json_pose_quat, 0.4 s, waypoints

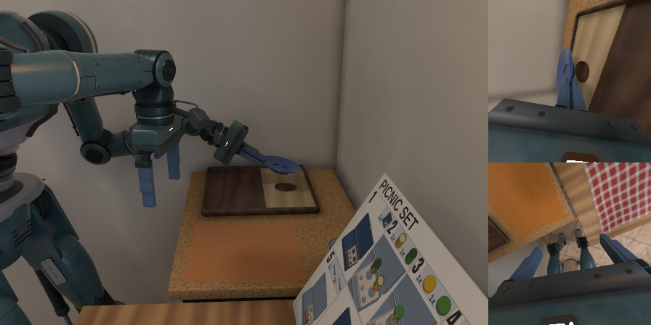R 409 -81 210, 0 0 -100, 0 -100 0, 110. L 507 377 93, 85 12 -52, -51 -8 -86, 3. Camera 719 -799 549, -20 91 -36, 98 21 -2
{"right": {"position": [0.409, -0.081, 0.210], "rotation": [0.000, -1.000, 0.000, 0.000], "gripper": 0.110}, "left": {"position": [0.507, 0.377, 0.093], "rotation": [0.369, -0.661, 0.567, -0.325], "gripper": 0.003}}

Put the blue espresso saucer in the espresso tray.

{"left": {"position": [0.498, 0.388, 0.089], "rotation": [0.374, -0.661, 0.564, -0.325], "gripper": 0.000}}
